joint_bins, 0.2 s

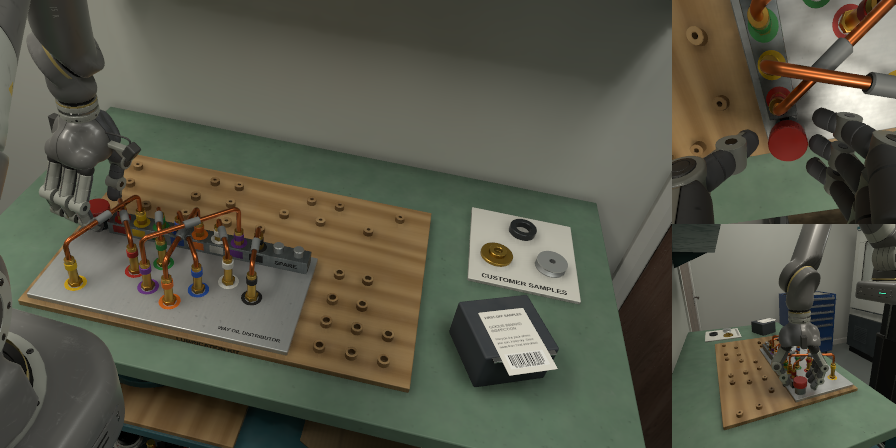R joints -13 49 13 99 -28 39 -142, 572 225 71, 0 0 -100, -98 19 0, 53, tips 0 -39 176, 30 38 178, 0 37 178, -30 37 178. Torso joints 927. Base. Camera -120 -318 758, 75 13 -65, 26 -96 9

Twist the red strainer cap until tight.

128 128 128 128 128 128 128 74 128 135 128 128 121 128 128 121 128 128 122 128 128 128 128 128
